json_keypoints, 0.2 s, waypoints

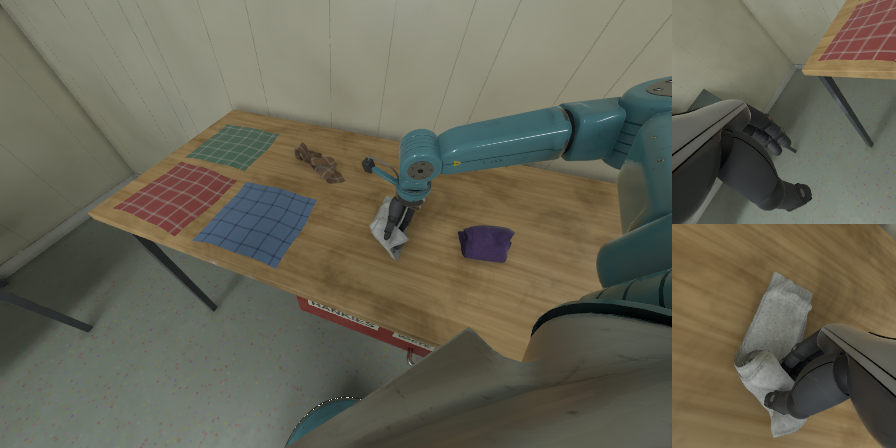R 407 -321 854, -17 44 -88, 30 -83 -47, 15, tips 15 33 125, 21 63 125, 4 64 125. L 516 380 953, 0 0 -100, -95 -30 0, 50, tips 15 -14 124, 21 -79 125, 4 -79 125. Base. Head -28 50. Camera 153 -36 1315, 57 -30 -77, -47 -88 0
{"right": {"points": [427.6, -373.7, 959.7, 401.9, -306.3, 862.2, 412.4, -335.8, 845.5], "thumb": [15.0, 33.3, 125.0], "index": [21.4, 63.3, 125.4], "middle": [4.4, 64.4, 125.2]}, "left": {"points": [516.1, 380.4, 1073.1, 482.3, 369.4, 953.3, 549.0, 390.3, 953.0], "thumb": [14.8, -14.3, 124.4], "index": [21.1, -79.2, 125.2], "middle": [3.9, -79.3, 125.3]}, "base": [0.0, 0.0, 0.000], "head": [-0.489, 0.874]}

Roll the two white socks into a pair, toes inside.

{"right": {"points": [435.2, -388.6, 954.9, 402.4, -311.3, 867.7, 412.3, -335.5, 848.5], "thumb": [15.2, 35.9, 124.1], "index": [21.3, 61.4, 125.0], "middle": [4.5, 63.1, 124.2]}, "left": {"points": [515.9, 380.0, 1072.5, 481.9, 369.1, 952.7, 548.8, 390.1, 952.3], "thumb": [14.9, -14.0, 124.4], "index": [21.0, -79.0, 125.2], "middle": [4.0, -78.9, 125.3]}, "base": [-0.1, -0.1, 0.000], "head": [-0.491, 0.873]}
